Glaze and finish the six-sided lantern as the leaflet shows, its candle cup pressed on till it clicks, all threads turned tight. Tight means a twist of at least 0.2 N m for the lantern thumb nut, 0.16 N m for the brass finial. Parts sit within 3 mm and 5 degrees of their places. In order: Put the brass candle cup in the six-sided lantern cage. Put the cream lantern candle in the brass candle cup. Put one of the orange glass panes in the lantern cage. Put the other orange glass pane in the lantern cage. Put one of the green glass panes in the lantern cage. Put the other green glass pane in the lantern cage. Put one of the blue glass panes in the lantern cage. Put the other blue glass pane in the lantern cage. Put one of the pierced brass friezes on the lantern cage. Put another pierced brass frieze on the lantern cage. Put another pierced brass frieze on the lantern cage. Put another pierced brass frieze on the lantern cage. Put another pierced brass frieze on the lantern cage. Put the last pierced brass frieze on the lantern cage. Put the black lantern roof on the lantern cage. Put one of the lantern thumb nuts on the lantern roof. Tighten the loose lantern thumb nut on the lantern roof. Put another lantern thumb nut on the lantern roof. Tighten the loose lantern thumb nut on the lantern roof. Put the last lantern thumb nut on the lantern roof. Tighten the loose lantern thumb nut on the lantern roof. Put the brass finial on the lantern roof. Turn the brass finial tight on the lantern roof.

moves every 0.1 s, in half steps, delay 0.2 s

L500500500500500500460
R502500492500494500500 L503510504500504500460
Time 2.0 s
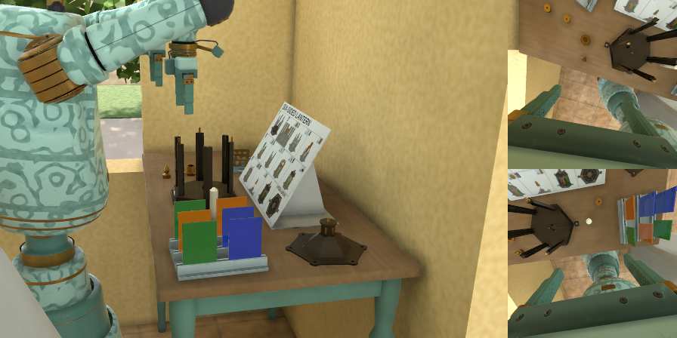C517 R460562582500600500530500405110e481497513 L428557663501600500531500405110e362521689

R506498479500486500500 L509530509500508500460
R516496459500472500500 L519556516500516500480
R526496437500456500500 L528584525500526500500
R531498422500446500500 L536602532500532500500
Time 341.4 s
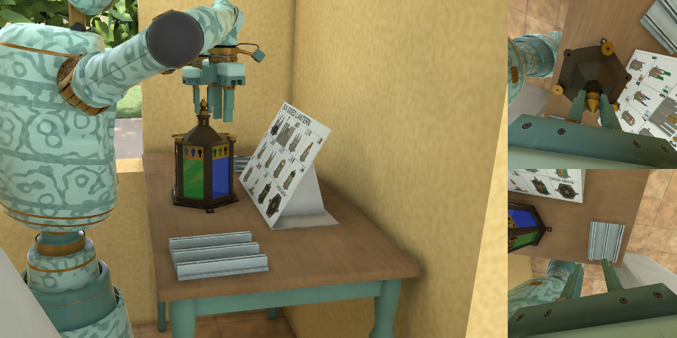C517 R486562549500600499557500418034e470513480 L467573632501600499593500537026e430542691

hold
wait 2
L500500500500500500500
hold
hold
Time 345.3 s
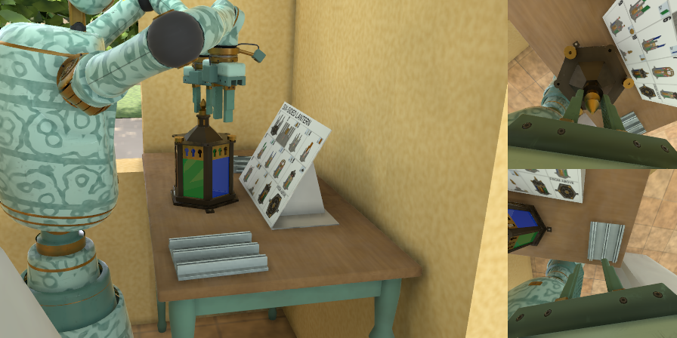C517 R486562549499600499557500418034e470513480 L467573632502600500579498439033e418494681

L500500500501622498500
L500500500501624498500
L501500498501624498500
L501500498501622498500
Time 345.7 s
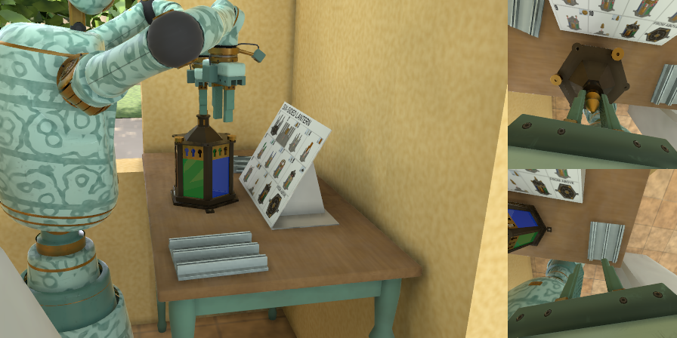C517 R486562549499600499557500418034e470513480 L467573632501600500503500400026e421505688

L501500498501620498500
L501500498501622498500
L501500498501622498500
L501500498501620498500e512554507
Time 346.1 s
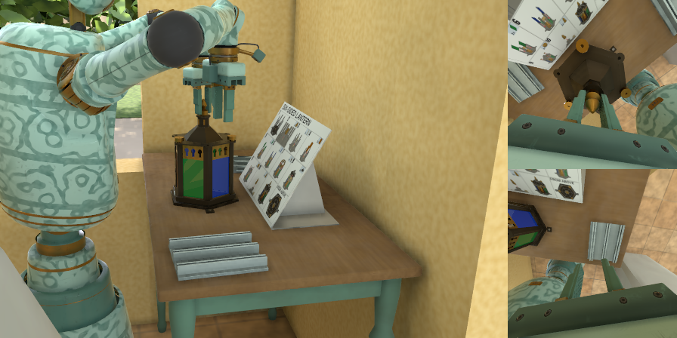C517 R486562549499600499557500418034e470513480 L467573633501600499423501436026e424516692

L501500498501620498500
L501500498501622498500
L501500498499622497500
L501500498499622497500e510556498
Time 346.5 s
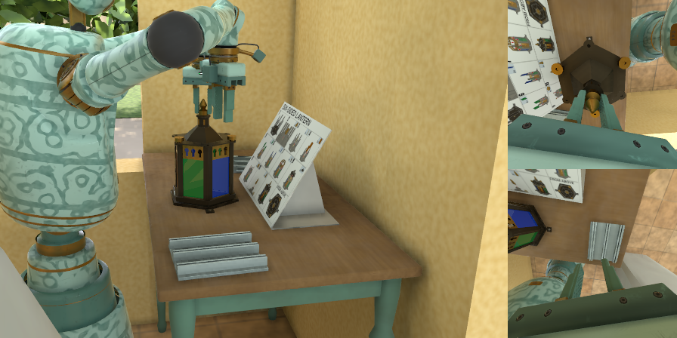C517 R486562549499600499557500418034e470513480 L467573633501600500402501519026e427526693

L501500498500624496500
L501500498500622496500
L501500498499622497500e507536494
L501500498501622498500e503516497
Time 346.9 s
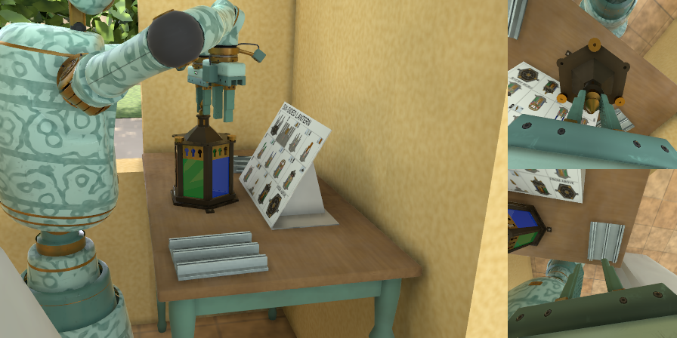C517 R486562549499600499557500418034e470513480 L467573633501600500454500589026e429536692

L500500500501622498500e500504500
L500500500501622498500e500504500
L500500500501622498500e500502500
L500500500501612498500e501506498
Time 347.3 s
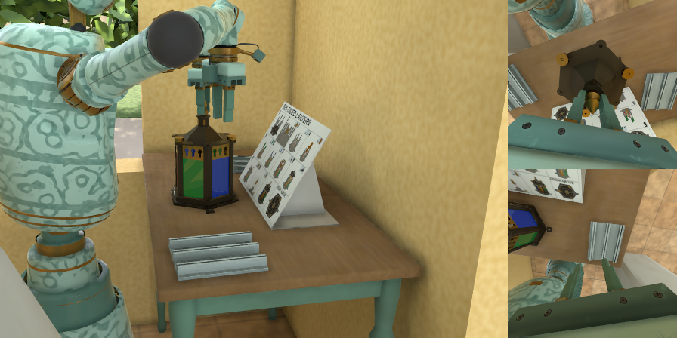C517 R486561549500600499557500418034e470513480 L467573632502600499540500591026e430541691

L500500500501570498500
L500500500501526498500
hold
hold
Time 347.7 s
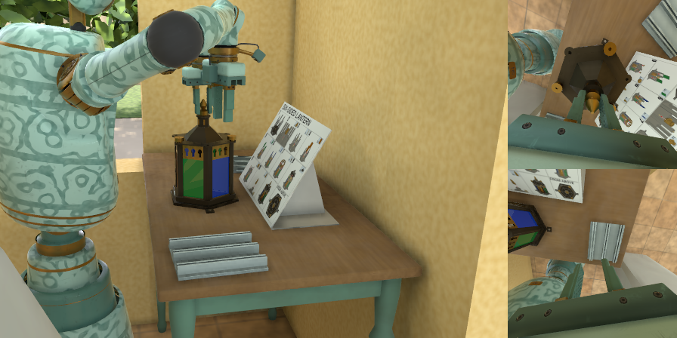C517 R486562549499600499557500418034e470513480 L467573632501600499592499539026e430542691

L500498500501450498510
L500498500500400500507
L500498500500380500500
L498498499500378500500
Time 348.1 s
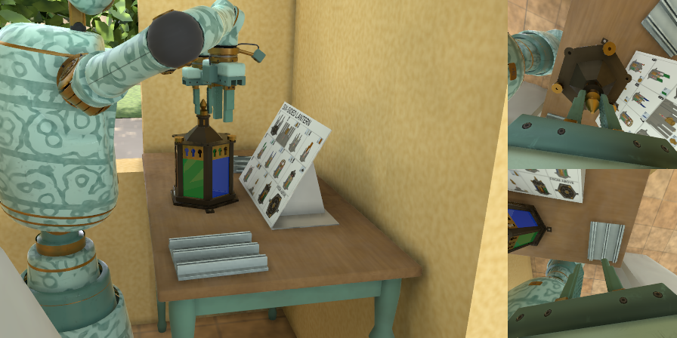C517 R486562549499600499557500418034e470513480 L467573632501600499587499549028e429541691

L498498499500378500500
L497498501497378501500
L498498499497380501500e488458501
L498498499500380500500
